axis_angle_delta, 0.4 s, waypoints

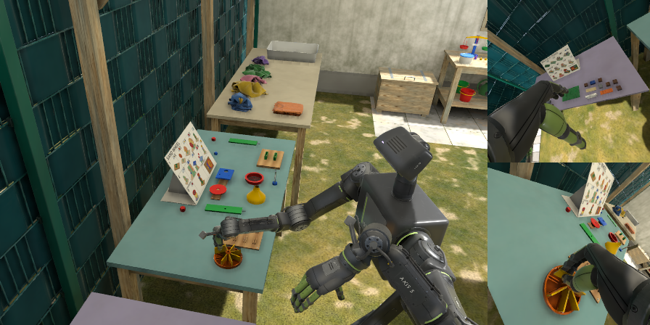R 597 -288 79, 0 -4 -100, 18 -98 4, 0, tips 15 40 124, 24 53 125, 7 55 125, -11 42 56, -22 41 51. L 393 341 471, 0 0 -100, -100 0 0, 96, tips 15 12 123, 21 -106 124, 4 -106 125, -13 -107 122, -28 -104 102. Base. Camera 679 1007 1282, -12 -85 -52, -99 12 2

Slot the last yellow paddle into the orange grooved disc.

right position: 0.0 -0.2 0.0; thumb: 0.2 1.6 -0.6; index: -0.2 -0.8 -0.3; middle: -0.1 -0.7 -0.4; ring: 0.0 0.0 0.0; little: 0.1 -0.1 0.1
left position: 0.0 0.0 0.0
base: 0.0 0.0 0.0
